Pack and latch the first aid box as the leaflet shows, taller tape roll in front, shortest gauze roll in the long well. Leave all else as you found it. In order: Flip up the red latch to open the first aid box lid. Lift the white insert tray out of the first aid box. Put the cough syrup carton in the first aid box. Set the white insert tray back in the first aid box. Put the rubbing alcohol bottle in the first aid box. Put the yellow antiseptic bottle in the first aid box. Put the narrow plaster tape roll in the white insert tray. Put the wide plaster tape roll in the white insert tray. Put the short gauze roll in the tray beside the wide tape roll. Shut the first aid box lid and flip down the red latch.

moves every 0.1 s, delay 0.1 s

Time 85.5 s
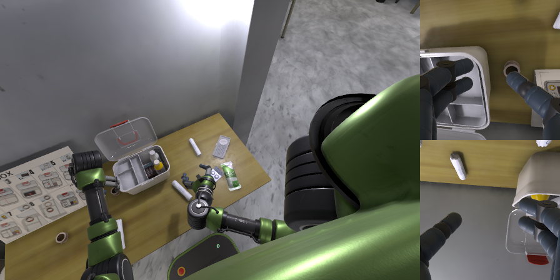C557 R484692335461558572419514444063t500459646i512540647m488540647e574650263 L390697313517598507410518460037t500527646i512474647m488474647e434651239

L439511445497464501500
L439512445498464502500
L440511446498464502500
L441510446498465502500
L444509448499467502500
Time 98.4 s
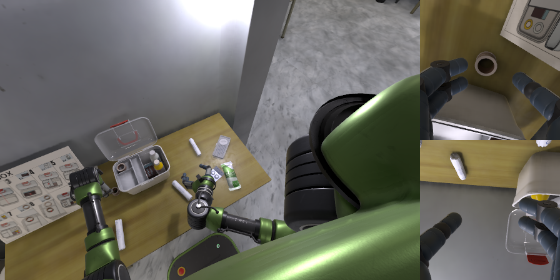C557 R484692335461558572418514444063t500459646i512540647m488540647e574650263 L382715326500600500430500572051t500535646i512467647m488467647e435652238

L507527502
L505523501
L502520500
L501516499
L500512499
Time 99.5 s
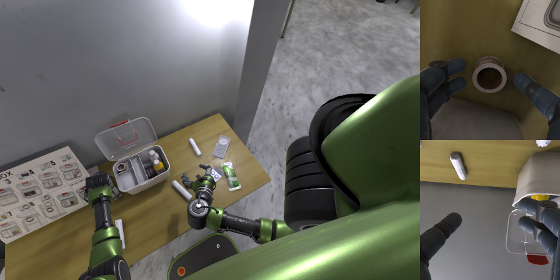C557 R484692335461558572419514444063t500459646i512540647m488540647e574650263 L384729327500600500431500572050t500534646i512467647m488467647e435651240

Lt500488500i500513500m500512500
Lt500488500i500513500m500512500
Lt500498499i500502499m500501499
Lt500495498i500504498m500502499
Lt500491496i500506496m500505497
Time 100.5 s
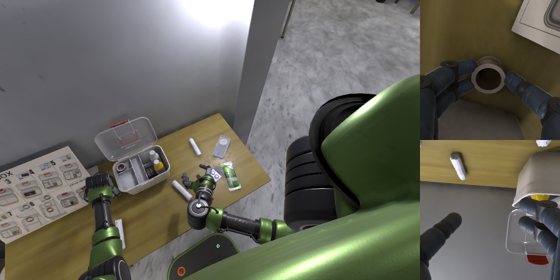C557 R484692335461558572418514444063t500459646i512540647m488540647e574650263 L384729327500600500431500572029t500524645i512478647m488477646e435651240

L501496499
L500489499
L499478498500503503500
L497466495498506507500
L497453492497507512500
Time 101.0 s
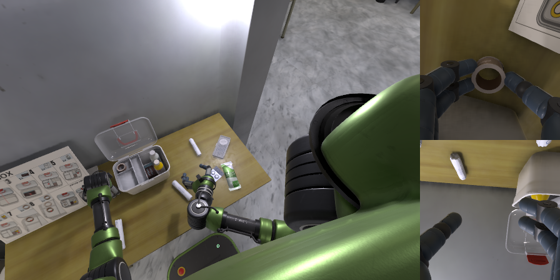C557 R484692335461558572419514444063t500459646i512540647m488540647e574650263 L384723326497600499433498574029t500524645i512478647m488477646e436652238

L498442491496504516500
L508439495497499514500
L522441503498494508500
L538453513501493498500
L550471522503495489500
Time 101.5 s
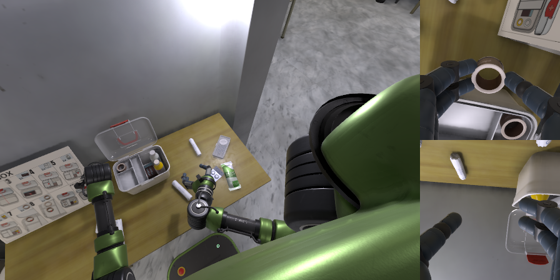C557 R484692335461558572418514444063t500459646i512540647m488540647e574650263 L389699326482598496433491573029t500524645i512478647m488477646e440653235

L551488524503498485500
L544500520503500485500
L530504513502500489500
hold
hold
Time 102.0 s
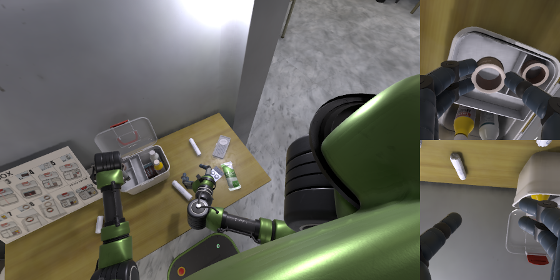C557 R484692335461558572418514444063t500459646i512540647m488540647e574650263 L406697334499600499431500572029t500524645i512478647m488477646e441652239

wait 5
L500500500
hold
hold
hold
L500506499
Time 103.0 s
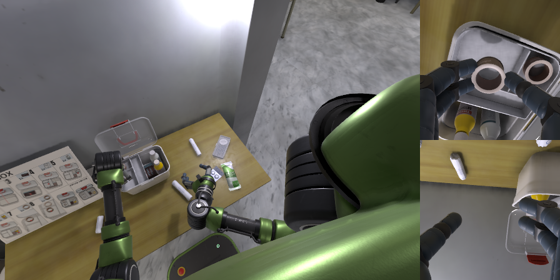C557 R484692335461558572418514444063t500459646i512540647m488540647e574650263 L406697334500600500431500572029t500524645i512478647m488477646e441652239

L500512499
L501517498
L501517498
L501516499
L500514499
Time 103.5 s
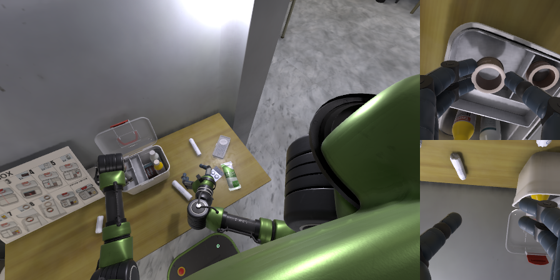C557 R484692335461558572418514444063t500459646i512540647m488540647e574650263 L406703334500600500431500572029t500524645i512478647m488477646e441652238

L500511499
L500508499
hold
hold
hold
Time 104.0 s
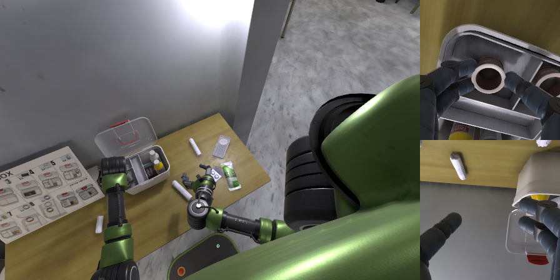C557 R484692335461558572418514444063t500459646i512540647m488540647e574650263 L406707334500600500431500572029t500524645i512478647m488477646e441652238

L500500499t500493498i500506498m500505499
Lt500498500i500502500m500502500
Lt500501500i500499500m500499500
Lt500502500i500498500m500498500
Lt500503500i500497500m500497500
Lt500503500i500497500m500497500
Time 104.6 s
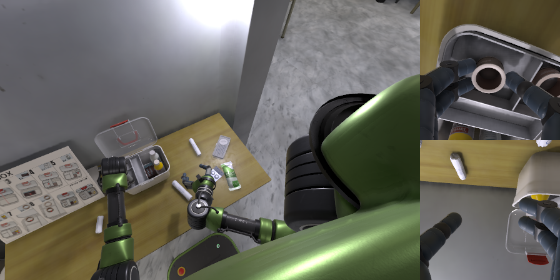C557 R484692335461558572418514444063t500459646i512540647m488540647e574650263 L406707334500600500431500572033t500526645i512476647m488475647e441652238

Lt500502500i500497500
hold
L501498499t500501500
L501493499
L500487498
L497478494501496499500
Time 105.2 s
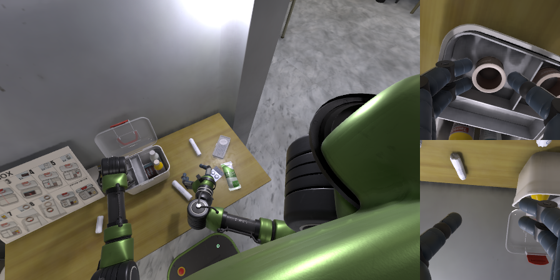C557 R484692335461558572418514444063t500459646i512540647m488540647e574650263 L406706334500600500431500572039t500528645i512473647m488473647e441652238

L492472486501490499500
L484475470501480498500
L475483454501471498500
L469496441500466499500
L465504435499465500500
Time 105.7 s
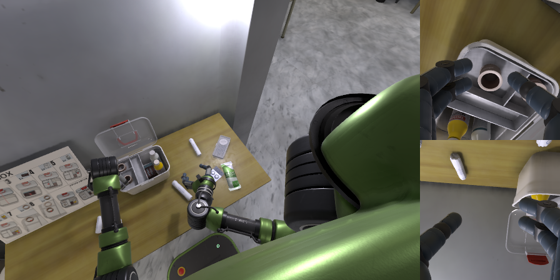C557 R484692335461558572419514444063t500459646i512540647m488540647e574650263 L400697323502600502415501553039t500529645i512473647m488473647e442654230

L464511433498466500500
L464514432498466500500
L465515433498467501500
L467515435498468502500
L473512445498474502500
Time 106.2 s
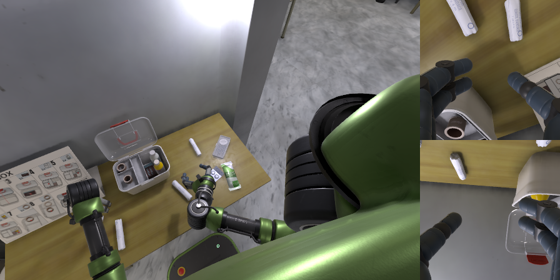C557 R484692335461558572419514444063t500459646i512540647m488540647e574650263 L385702295502600501400502505039t500529645i512473647m488473647e445655219

L480509458499480502500
L489505475499488501500
hold
hold
L500500499
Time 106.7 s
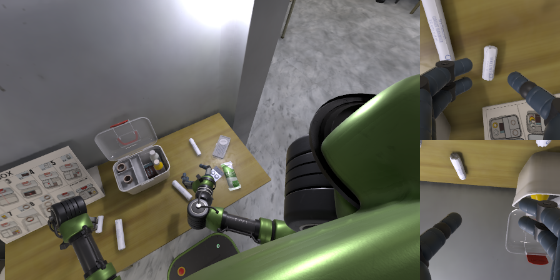C557 R484692335461558572419514444063t500459646i512540647m488540647e574650263 L378705282500600501402500482039t500529645i512473647m488473647e447656216

hold
L500501500t500502500i500498499m500498500
L499510505
L497520511500501500500i500498500
L496531516500502500500i500499500
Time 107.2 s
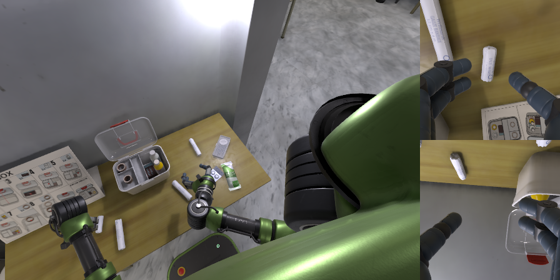C557 R484692335461558572418514444063t500459646i512540647m488540647e574650263 L377708283500600500402500482042t500530645i512471646m488471647e446656217

L497537517500502501500
L498539514500502501500
L499537509
L500531504
L501526500
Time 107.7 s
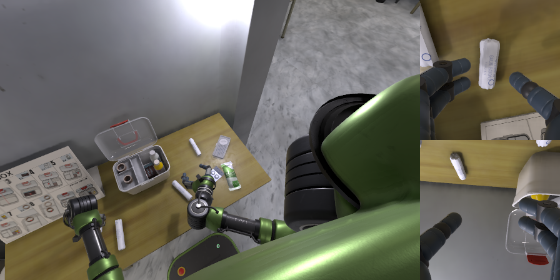C557 R484692335461558572418514444063t500459646i512540647m488540647e574650263 L376724289500600499401500485043t500530645i512471646m488471647e443655222

L501519499
L500513499
L500507499
hold
hold
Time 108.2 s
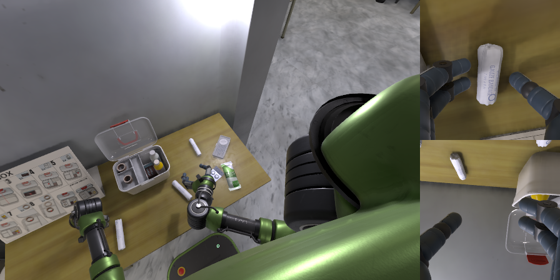C557 R484692335461558572419514444063t500459646i512540647m488540647e574650263 L376730289500600500401500485043t500530645i512471646m488471647e442655223

hold
Lt500496500i500504500m500504500
Lt500488500i500512500m500512500
Lm500512500
Lt500488500i500512500m500512500
Lt500497499i500502499m500503499
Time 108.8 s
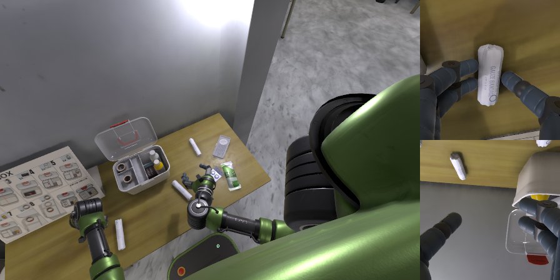C557 R484692335461558572419514444063t500459646i512540647m488540647e574650263 L376730289500600500401500485021t500520646i512481647m488482647e442655223

Lt500494498i500505498m500505498
Lt500490496i500508497m500508497
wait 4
Li500505499
L501498500
L501492500
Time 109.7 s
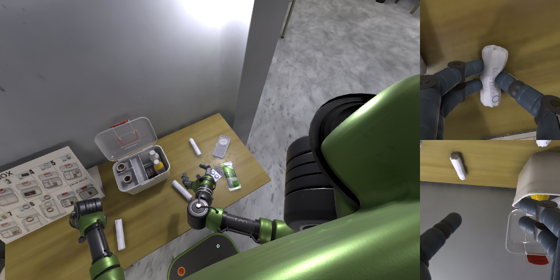C557 R484692335461558572419514444063t500459646i512540647m488540647e574650263 L376730289500600500401500485012t500515644i512485646m488485646e442655223

L501483500
L502470503503498501500
L505460509506495503500
L512454523512491505500
L520454536516489507500
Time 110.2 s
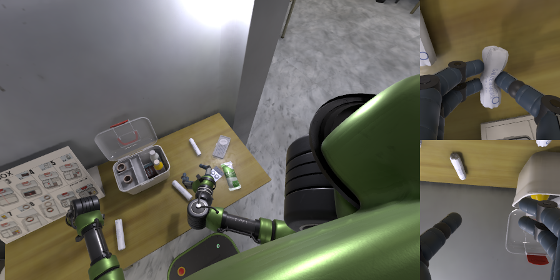C557 R484692335461558572418514444063t500459646i512540647m488540647e574650263 L377720291497600504402498481012t500514644i512485646m488486646e444655220

L526456549515491503500
L529459557509495498500
L531463563500500491500
L534467564493502488500
L540472564488500488500
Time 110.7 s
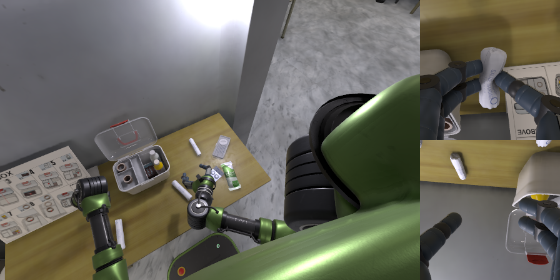C557 R484692335461558572418514444063t500459646i512540647m488540647e574650263 L388702314497599517404502472012t500514644i512485646m488486646e440654233

L546478562487496492500
L551486559489489497500
L553492555491485502500
L547495544495485504500
L536497531497487504500
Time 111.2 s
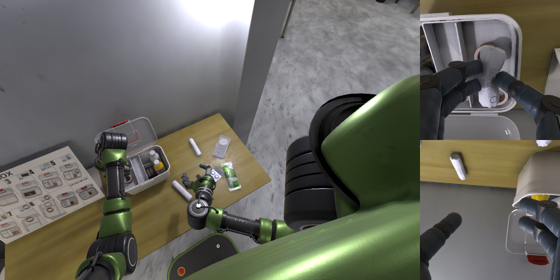C557 R484692335461558572418514444063t500459646i512540647m488540647e574650263 L409695339503600501408503460012t500514644i512485646m488486646e440642262

L521498516
L509499506500496501500
hold
hold
hold
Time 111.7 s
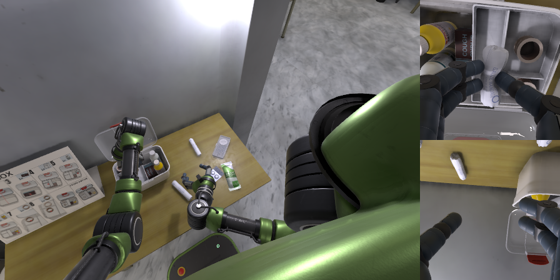C557 R484692335461558572418514444063t500459646i512540647m488540647e574650263 L416695345499600499412499452012t500514644i512485646m488486646e441639268

L500506500
L501512501
L501517501
L501516500
L501516499
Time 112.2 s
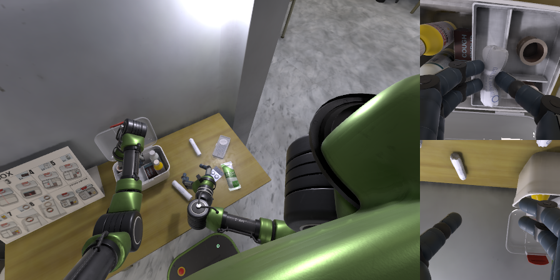C557 R484692335461558572418514444063t500459646i512540647m488540647e574650263 L416699345500600499412499452012t500514644i512485646m488486646e441639268

L501514499
L500512499
L500508499
hold
L500501499
